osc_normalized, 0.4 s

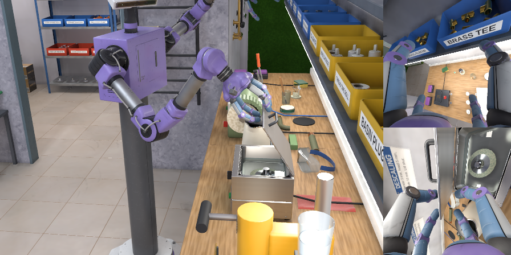R 762 -283 328, 67 21 -71, -69 52 -50, 59, tips 0 -39 179, 39 0 179, 0 39 179, -39 0 179. L 465 695 617, 58 60 -55, 77 -63 13, 195, tips 0 110 179, 110 0 179, 0 -110 179, -110 0 179. Camera 1217 -1780 888, -42 83 -37, 90 44 -3

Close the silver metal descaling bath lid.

[-0.290, -0.089, -0.312, 0.007, -0.005, 0.006, 0.39, 0.000, 0.000, 0.000, 0.000, 0.000, 0.000, 0.000, 0.000, 0.000, 0.000, 0.000, 0.000, 0.000, 0.000, 0.000, 0.000, 0.000, 0.000, -1.00, 0.000, 0.000, 0.000, 0.000, 0.000, 0.000, 0.000, 0.000, 0.000, 0.000, 0.000, 0.000]
